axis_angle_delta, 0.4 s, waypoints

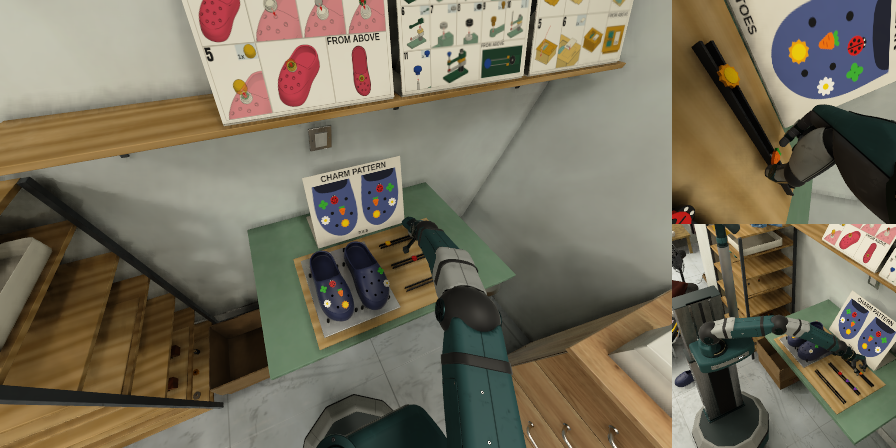R 477 681 856, 47 2 -88, -1 100 2, 21, tips 15 22 125, 15 72 125, 6 43 74. Base. Head 70 50. Camera -34 246 1618, 22 60 -77, 94 -34 0

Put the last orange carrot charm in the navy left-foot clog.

position: 0.2 0.1 -0.2; rotation: -0.46 -0.52 -0.72 0.1; gripper: 2.0; thumb: 0.0 0.0 0.0; index: 0.0 0.0 0.0; middle: 0.0 0.0 0.0
base: 0.0 0.0 0.0
